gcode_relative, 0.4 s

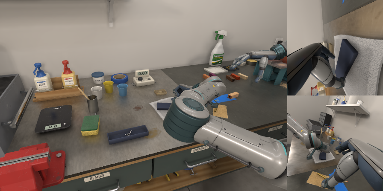R 515 82 199, -16 48 -86, 49 79 36, 93, tips 15 -10 122, 21 103 119, 4 105 123, -13 105 119, -28 101 98. L 567 368 30, 9 72 -69, -99 13 -1, 40, tips 15 -7 122, 15 -88 122, 7 -36 86, -9 -31 79, -18 -32 70. Camera -140 602 496, 86 -10 -50, -11 -99 0

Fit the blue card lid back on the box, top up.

T2 G91 G1 X0.3 Y-0.4 Z-10.5 A0.0 B0.0 C0.0 S40.3
